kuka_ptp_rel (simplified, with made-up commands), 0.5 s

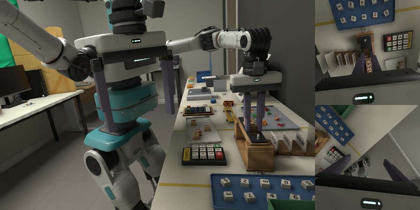R joints -19 126 29 112 -57 82 -117, 385 -331 240, 0 -1 -100, -48 -88 1, 128. L joints 95 -1 -99 52 99 -86 -15, 557 -12 105, 0 0 -100, -93 -38 0, 21. Torso joints 330. Base. Camera 639 -630 378, -55 78 -29, 83 54 -12

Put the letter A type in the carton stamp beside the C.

L: PTP_REL {A1 -0.09, A2 -0.16, A3 -0.04, A4 -0.28, A5 -0.04, A6 -0.09, A7 -0.14}
L: GRIP(32.0)
